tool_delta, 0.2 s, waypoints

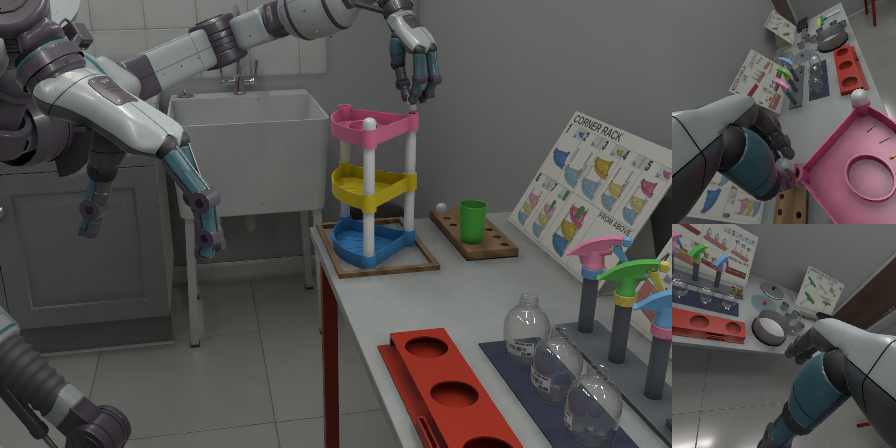R -195 266 694, 0 100 0, 94 0 -34, 119, tips 21 -14 152, 30 130 154, 6 130 155. L 155 283 1522, 0 100 0, -59 1 81, 14, tips 21 -41 153, 33 -74 154, 8 -78 154. Base. Camera 624, 0 35 94, 100 1 0

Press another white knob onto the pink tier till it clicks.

R500500500t500500500 L500500506500500500486t501490497i499504499m500507497 B500500500
